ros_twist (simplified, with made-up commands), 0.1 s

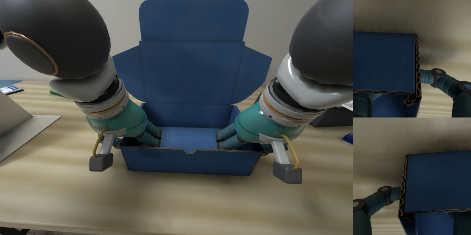R 398 -138 817, 34 -3 -94, 7 100 0, 9, tips 0 -13 129, 12 13 132, -12 13 130. L 414 91 816, 33 -3 -94, 6 100 -1, 5, tips 0 12 126, 12 -10 128, -12 -10 127. Base. Head 0 34. Camera 196 0 1046, 82 0 -57, 0 -100 0

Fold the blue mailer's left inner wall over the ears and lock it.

right_twist: {linear: {x: 0.000, y: 0.000, z: 0.000}, angular: {x: 0.00, y: 0.00, z: 0.00}}
right_gripper: {position: 0.012}
right_thumb: {thumb_x: 0.000, thumb_y: -0.010, thumb_z: -0.002}
right_index: {index_x: 0.000, index_y: 0.000, index_z: 0.000}
right_middle: {middle_x: 0.000, middle_y: 0.000, middle_z: 0.000}
left_twist: {linear: {x: 0.000, y: 0.000, z: 0.000}, angular: {x: 0.00, y: 0.00, z: 0.00}}
left_gripper: {position: 0.000}
left_thumb: {thumb_x: 0.000, thumb_y: 0.000, thumb_z: 0.000}
left_index: {index_x: 0.000, index_y: 0.003, index_z: 0.010}
left_middle: {middle_x: 0.000, middle_y: 0.011, middle_z: 0.009}
cmd_vel: {linear: {x: 0.000, y: 0.000}, angular: {z: 0.00}}
head: {pan: 0.00, tilt: 0.00}
